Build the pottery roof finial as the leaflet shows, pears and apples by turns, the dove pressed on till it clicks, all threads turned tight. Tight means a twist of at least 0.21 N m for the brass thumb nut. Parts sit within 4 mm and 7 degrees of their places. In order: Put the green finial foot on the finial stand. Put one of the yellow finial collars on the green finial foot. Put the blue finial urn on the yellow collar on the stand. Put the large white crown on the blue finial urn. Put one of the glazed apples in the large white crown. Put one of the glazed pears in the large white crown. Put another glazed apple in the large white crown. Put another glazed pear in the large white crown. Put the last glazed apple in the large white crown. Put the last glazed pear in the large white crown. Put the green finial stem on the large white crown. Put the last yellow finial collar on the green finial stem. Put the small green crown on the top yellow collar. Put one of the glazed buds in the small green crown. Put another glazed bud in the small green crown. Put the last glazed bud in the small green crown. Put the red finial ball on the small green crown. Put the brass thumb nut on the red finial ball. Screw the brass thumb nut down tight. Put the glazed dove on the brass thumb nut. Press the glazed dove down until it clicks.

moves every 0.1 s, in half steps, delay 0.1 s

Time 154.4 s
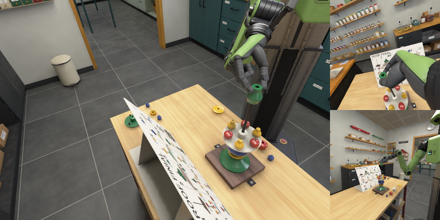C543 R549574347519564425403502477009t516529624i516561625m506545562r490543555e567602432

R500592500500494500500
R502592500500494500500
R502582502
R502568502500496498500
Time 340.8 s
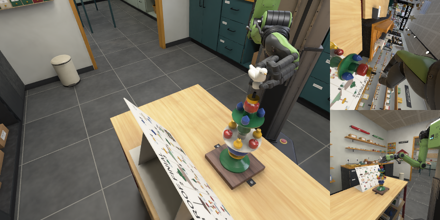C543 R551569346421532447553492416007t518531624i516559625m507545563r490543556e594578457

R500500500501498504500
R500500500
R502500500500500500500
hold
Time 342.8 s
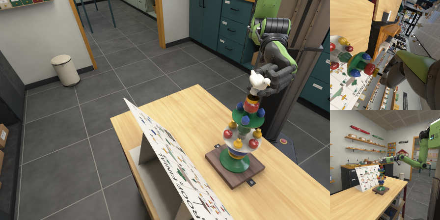C543 R551574347420527447556505417007t515531624i515560626m507545563r490543556e595578458

hold
hold
hold
hold
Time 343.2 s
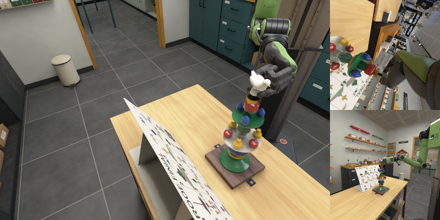C543 R551574347420527447556505417007t515531624i515560626m507545563r490543556e595578458

hold
R500500500
R500502500498500498500
hold
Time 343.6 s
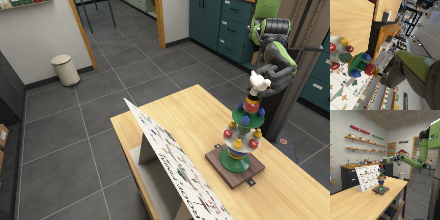C543 R551575346420527447556505417007t515531624i516560626m507545563r490543556e595578458

R500504502498500498500
R500504502498500498500
R500504502498500498500
R500502500498500498500
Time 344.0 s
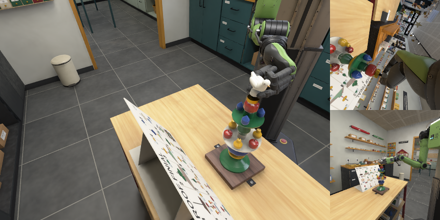C543 R551575347420528447556502417007t515531624i515560626m507545563r490543556e595578459

R500502500498500498500
R500502500498500498500
R500502502498500498500
hold
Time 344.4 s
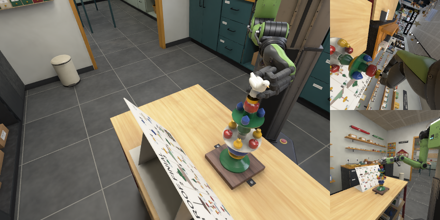C543 R551576347420528447556500417007t515531624i515560626m507545563r490543556e595578459

hold
hold
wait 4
Rt502514496i503485495
Rt500499500i500499500
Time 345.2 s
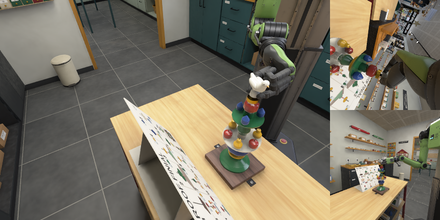C543 R551576347420528447555500417007t515531624i515560626m507545563r490543556e595578459

Rt500498500i500501500
R500500500t499497500i499502500
Rt500497500i500503499
Rt500494500i500508499m500500502r500499502
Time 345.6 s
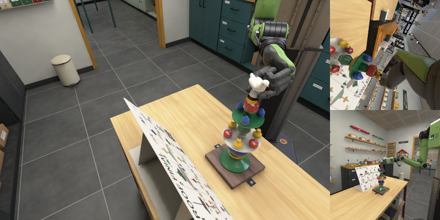C543 R551576347420528447555500417011t515528624i515563626m507545563r490543556e595578459

Rt500496500m500497504r500499505
Ri500505500m500500505r500499505
Ri500501500m499500506r500499506
Rm499500506r500499505
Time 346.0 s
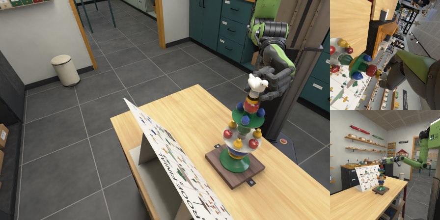C543 R551576347420528447555500417018t515524624i515570625m507544567r490542561e595578459

Rm500500505r500499504
Rm500499503
Rm500500502
Rm500500502r500500501
R507496505
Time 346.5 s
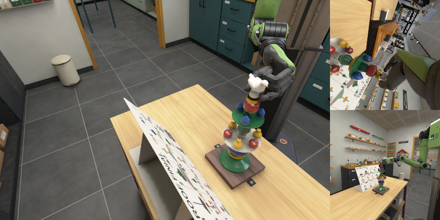C543 R551576347420528447555500417018t515524624i515570625m506543573r490540565e595578459

R520492513
R529490520500500498500
R529490520501500496500
R525490517503502490500
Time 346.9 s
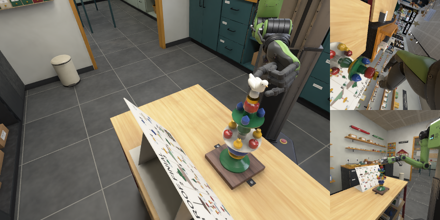C543 R555574350421529446556499417018t515524624i515570625m506543574r490540566e600578461

R518486512505504477500
R511482508508506471500
R507474507509508466500
R503470508509510466500
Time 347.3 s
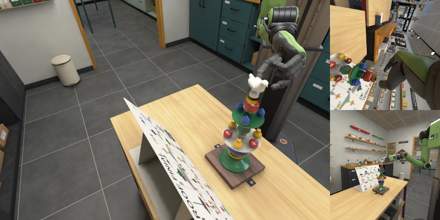C543 R559572352425544450553494415018t515524624i515570625m506543574r490540566e603578460

R501468508509512466500
R497466507510514468500
R493466505510516468500
R488470502508518471500
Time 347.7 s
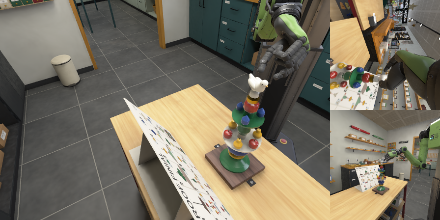C543 R559565354434564460543488410018t515524624i515570625m506543574r490540566e597578451

R486472500508520471500
R484474498508522473500
R481476497508522473500
R479480495507524475500
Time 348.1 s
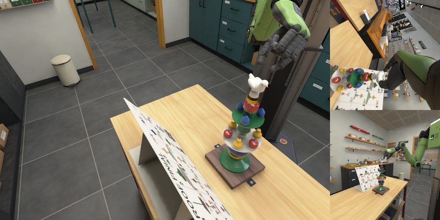C543 R557560355445579473526486404018t515524624i515570625m506543574r490540566e588576440

R477482495507526475500
R477486493505526477500
R475488492505528477500
R474492490503528477500
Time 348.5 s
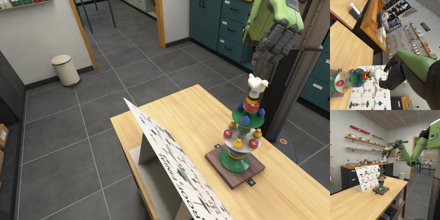C543 R552557354457589486505487401018t515524624i515570625m506543574r490540566e580572431

R476494489503528477500
R476498489501528480500
R476500489501528480500
R476504487499530480500
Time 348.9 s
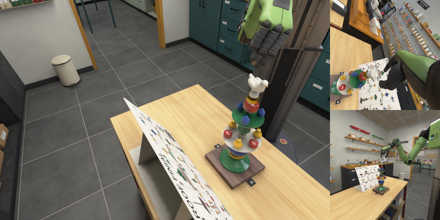C543 R548557352470595496481490402018t515524624i515570625m506543574r490540566e573568425

R476504487499530480500
R476508487499530480500
R478508487497530482500
R480510491497530482500
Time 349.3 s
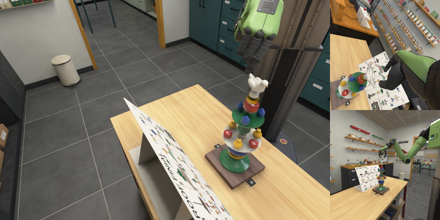C543 R543558350485599501459494409018t515524624i515570625m506543574r490540566e568564421

R485512492497530482500
R489512495498526484500
R494510499496520488500
R498506500497514492500
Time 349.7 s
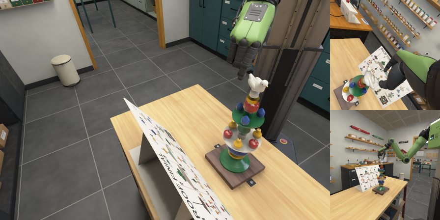C543 R541561348497600501441499419018t515524624i515570625m506543574r490540566e566563420

hold
R500500500
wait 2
R500506500t500504500i499496500
R502510500
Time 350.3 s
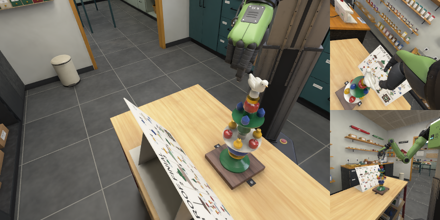C543 R541561348500600500437500422018t515524624i515570625m506543574r490540566e566563420

R502514502i500495500
R502514502t500503500i500495500
R502514502500498500500t500503500i501495500
R504512501i501495500
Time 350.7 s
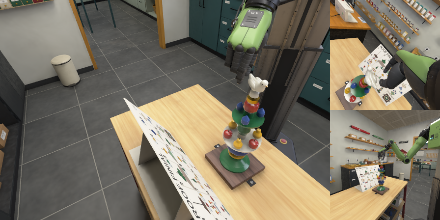C543 R541564348500600500438500422012t515528624i515565625m507543574r490540566e566564422

R505512503t500503500i501495500
R505510507t500503500i500495500
R505506509t500503500i500496500
R508504511t500503500
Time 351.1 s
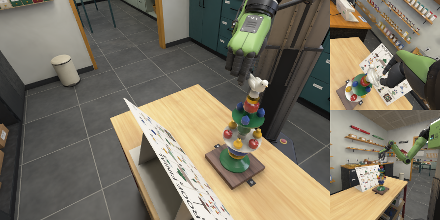C543 R542566349500600500438500421005t515531624i516559626m507544574r490540566e567565424

R512502512502498500500t500503500
R516502514502496500500t500503500
R525500519500494500500
R532500524500492500500t500505499i501493498m500500499r500500499
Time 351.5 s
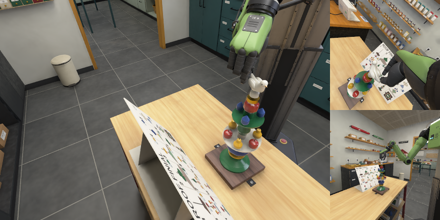C543 R544567352500600500439500420000t515535624i516556626m506544574r490540566e568566426

R536500523500490500500t500502500i500499500m499500500r500499500
R537500517500488500500t500504499i501495498m500500499r500500499
R535500505500488500500t500499501i500504501m500500501r500500501
R529500494500486500500
